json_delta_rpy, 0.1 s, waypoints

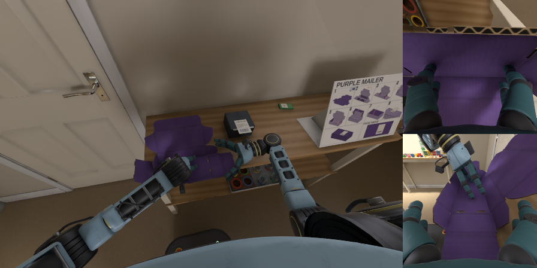R 404 -153 847, 0 97 -24, 100 0 0, 112, tips 19 -84 120, 19 85 120, -19 85 119, -19 -85 119. L 426 17 824, 52 0 -86, 0 100 0, 112, tips 18 67 131, 19 -66 131, -19 -66 131, -19 66 131. Base. Head -12 53. Camera 122 -16 1423, 59 -12 -80, -20 -98 0

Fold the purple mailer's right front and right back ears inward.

{"right": {"position": {"x": 2.4, "y": 1.6, "z": 0.0}, "rotation": {"roll": -0.7, "pitch": -0.5, "yaw": 0.2}, "thumb": {"thumb_x": 0.5, "thumb_y": -0.7, "thumb_z": -0.4}, "index": {"index_x": 0.0, "index_y": 0.3, "index_z": -0.2}, "middle": {"middle_x": 0.0, "middle_y": -0.1, "middle_z": -0.2}, "ring": {"ring_x": 0.0, "ring_y": 0.7, "ring_z": 0.1}}, "left": {"position": {"x": 0.3, "y": 1.6, "z": -10.0}, "rotation": {"roll": 0.4, "pitch": 0.4, "yaw": -0.4}, "thumb": {"thumb_x": 4.1, "thumb_y": -2.1, "thumb_z": 0.9}, "index": {"index_x": 0.0, "index_y": 0.4, "index_z": 0.3}, "middle": {"middle_x": 0.0, "middle_y": -0.1, "middle_z": 0.6}, "ring": {"ring_x": 0.0, "ring_y": -0.1, "ring_z": 0.1}}, "base": {"forward": 0.2, "left": 0.4, "turn_left": 0.0}}
